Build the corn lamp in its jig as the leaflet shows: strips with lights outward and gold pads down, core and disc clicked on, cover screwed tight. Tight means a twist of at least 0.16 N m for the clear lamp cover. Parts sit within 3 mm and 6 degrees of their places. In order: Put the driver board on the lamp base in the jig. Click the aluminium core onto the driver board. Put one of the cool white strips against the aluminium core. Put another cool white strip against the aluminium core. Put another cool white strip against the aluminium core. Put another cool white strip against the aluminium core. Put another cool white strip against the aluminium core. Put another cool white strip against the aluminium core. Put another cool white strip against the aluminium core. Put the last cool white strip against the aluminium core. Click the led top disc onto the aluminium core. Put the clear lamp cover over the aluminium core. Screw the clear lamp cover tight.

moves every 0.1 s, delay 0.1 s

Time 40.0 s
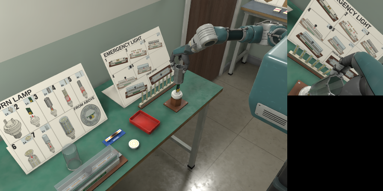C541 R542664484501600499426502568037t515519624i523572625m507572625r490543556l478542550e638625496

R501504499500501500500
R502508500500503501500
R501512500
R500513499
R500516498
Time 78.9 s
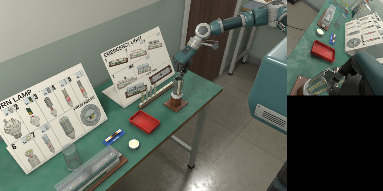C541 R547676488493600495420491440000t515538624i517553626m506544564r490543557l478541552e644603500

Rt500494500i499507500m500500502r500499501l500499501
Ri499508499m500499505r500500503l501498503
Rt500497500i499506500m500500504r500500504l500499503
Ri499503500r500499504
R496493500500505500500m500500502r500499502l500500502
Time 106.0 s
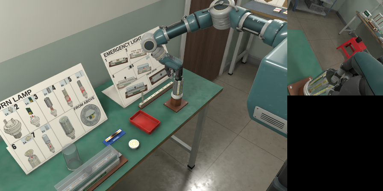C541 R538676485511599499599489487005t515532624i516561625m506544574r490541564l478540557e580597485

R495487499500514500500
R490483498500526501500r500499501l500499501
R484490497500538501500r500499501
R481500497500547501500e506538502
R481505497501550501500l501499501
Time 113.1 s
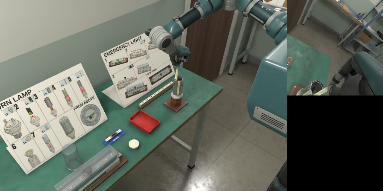C541 R539657481508599509578488561000t515539624i517552626m506544565r490542558l478541552e585577485

R501504499e496496496
R500503498e496496496
R500502498e496498497
hold
hold
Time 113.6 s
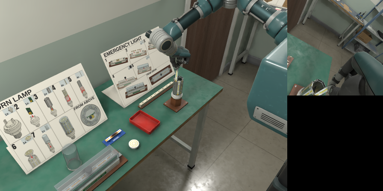C541 R539658481508599509578488561000t515539624i517552626m506544565r490542558l478541552e583575484

hold
hold
R500507498
R500515499
R500523499
R500526499
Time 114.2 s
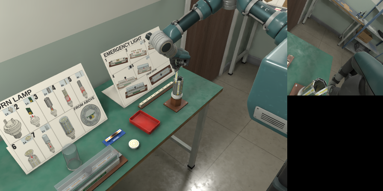C541 R539663481508599509578488561000t515539624i517552626m506544565r490542558l478541552e582579484

R500527498
R501524499t501506498i501495498r500501500
R501517499t500502499i500498499r500501500
R500510499t500499500i500501500r500499500
R500505498t500498500i500501500r500499500e495503497
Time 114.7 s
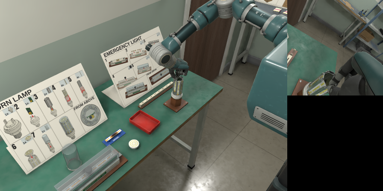C541 R540675481508599509578488561000t515539624i516552626m506544565r490542558l478541552e580586484

R500502498500501500500i500502500
R500500499t500498500i499503500
Rt500495500i499507500m500500502r500500501l500500501
Rt500494500i499507500r500499504
Rt500497500m500497504l501498505
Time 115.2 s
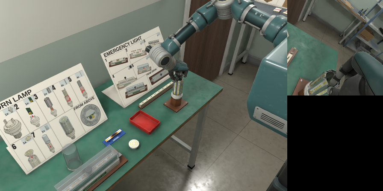C541 R540676481508599509579488561001t514535624i516557625m506544566r490541558l478541553e579586484

R500498498m500498505
R500491498t501500500m500498504r500500502l500500503
R500482498i500501500m500500502r500500502l500500503
R500479499m500500502l500500502
R501481498r500500502l500499502
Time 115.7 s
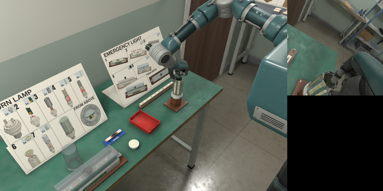C541 R540670481508599509579488561004t515533624i516561625m506542571r491540563l479539558e581583484

R500488498m500501502r500500502
hold
Rm500501501r499500502
Rm500501501
hold
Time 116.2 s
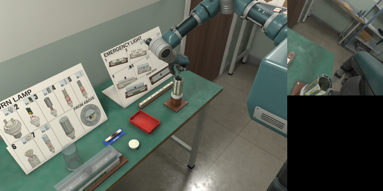C541 R539667481508599509579488561004t515532624i516561625m507543573r490540566l478539559e582581484

Rt500495501i500507501m499501505
Rt499482503i500520503m499505523
Rt499467501i503533501m497528544
Rt500464499i506533499m497551546
Rt501471497i506526496m498555529
Ri506514497m502536508
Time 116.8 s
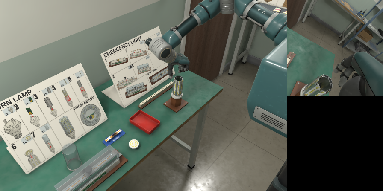C541 R539667481508599509579488561073t515499626i519597627m503577623r490540566l478539559e582581484

Rt500493498m503519499
Rm503508499
hold
R497501493500498500500t500509501i500495501m501492500
R488505483500494500500t500515501i500489501m500488500
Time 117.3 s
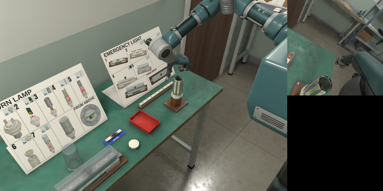C541 R539667481508599509579488561096t515488623i524606624m506606625r490540566l478539559e581581484

R479509471500489500500t500515501i500488501m500488500e478504483
R473511463499483501500t500505500i500489500
R471514458499477501500t500504500i500496500m500495500
R470518457498473501500i500496500m500495500
R469520457497470501500t500507500i500501500m500498500r500500499l501500500e479522481
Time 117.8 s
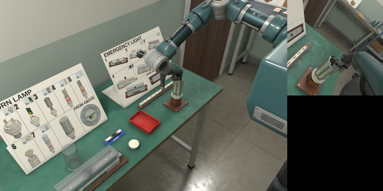C541 R527673464505599509557489582073t515503624i524591626m506592625r490540566l478539559e568585473

R468520457497469501500t500501500i500499500m500499500r501500500e484533486
R468521457497468501500i500499500m500499500e488539489
R468521457497467501500
R468521457498468501500e493541487
R468521458498469501500r499500500e496547487
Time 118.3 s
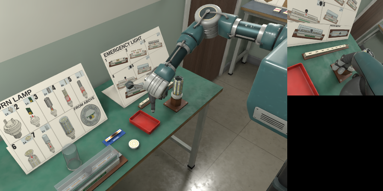C541 R509684441500600505502495600069t515505624i524589626m506589625r491540566l479539559e560603465

R470524460497470500500e498546485
R470525461497472500500e499542482
R474528465498477500500e501543480
R478529472499482501500e502540479
R484529479499488501500e504535480
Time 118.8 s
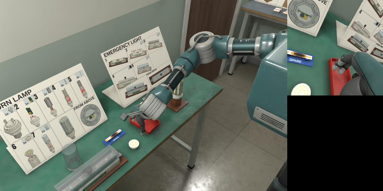C541 R493698420501600500454500589069t515505624i524589626m506589625r490540566l479539559e559626454

R490527487e505530482
R495521493500499501500e505523486
R499510498
R501502500
hold
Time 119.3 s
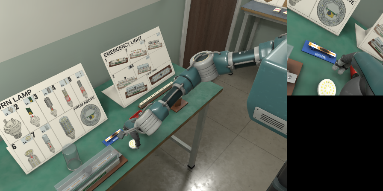C541 R489708414500600500448500585069t515505624i524589626m506589625r490540566l479539559e561635448

hold
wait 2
R501500501
hold
R501500500
hold
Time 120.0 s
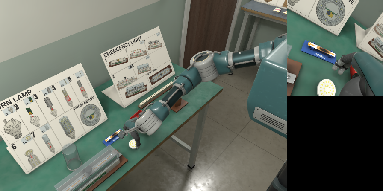C541 R489708415500600500448500585069t515505624i524589626m506589625r490540566l479539559e561635448

hold
R502507500t500504500i500496500m500496500e504509497
R503514500e508517495
R503515500i500496500e508518495
R502512500t500505500m500498500e506513496
R502507500t500501500m500499500e503507497
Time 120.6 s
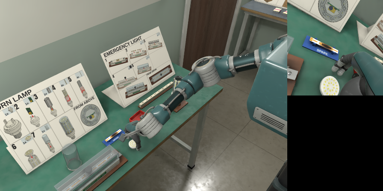C541 R490713415500600500448500585061t515509624i524585626m506585625r490540566l479539559e564642446

hold
hold
Rt500502500i500498500m500497500
Rt500505500i500496500m500495500
Ri500496500m500495500
Rt500504500i500495500m500495500
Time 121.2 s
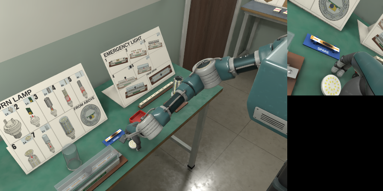C541 R490714415500600500448500585052t515514624i524581626m506580625r490540566l479539559e565642446

Rt500504500i500495500m500495500
Rt500504500i500495500m500495500
Rt500504500i500494500m500495500
Rt500504500i500494500m500495500
Rt499500500i500494500m500495500
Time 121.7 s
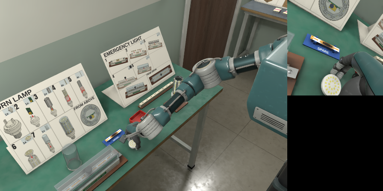C541 R490714415500600500448500585041t515517625i524574626m506574625r490540566l479539559e565642446

Rt500504499i500498499m500499499
Rt501512498i499496499m500497499r500501498l500501498
Rt502520496i499494498m500494498r500500497
Rt502520496i499492498l501500497
Ri499489498m500490497r500500497l501500498
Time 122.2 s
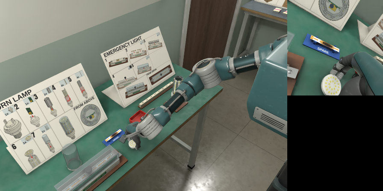C541 R490714415500600500448500585039t515520624i524574625m506573625r490540564l479540557e565642446

Rr500500497l501501498
Rl500500498
Rr500500497l500500498
R501497499
R502485500r500501497l500501498e503503504
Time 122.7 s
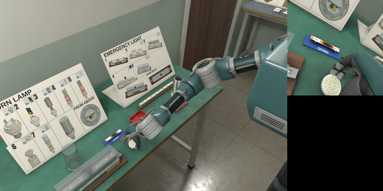C541 R490714415500600500448500585038t516519624i524573625m506573625r490540560l479540554e565642446

R503472503e508506508
R510463512e512504518
R517459521t501519496r500501498l500501498
R525459531e516486542
R529462537e520480547
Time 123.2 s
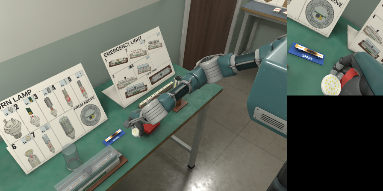C541 R496695423499600500448500585038t515519624i524573625m506572625r490541557l478541551e571641459

R533468542e527482547
R535472544r500502499e534485545
R537475545e539486542
R536476545e542484539
R536477545e544482536
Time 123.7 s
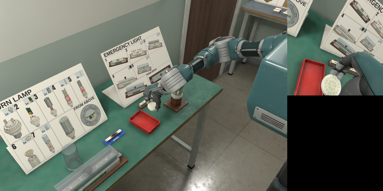C541 R515680447499600500448500585038t515519624i524573625m506572625r490543556l478542551e590633482

R536477545
R535477545
R535478544
R534483541e551480519
R531487538e550481515
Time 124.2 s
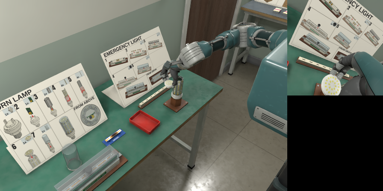C541 R534669472500600500448500586038t515519624i524573625m506572625r490543556l478542551e617623497

R526491533e543489508
R521495527e535496503
R514501518
R509505510
R504505504
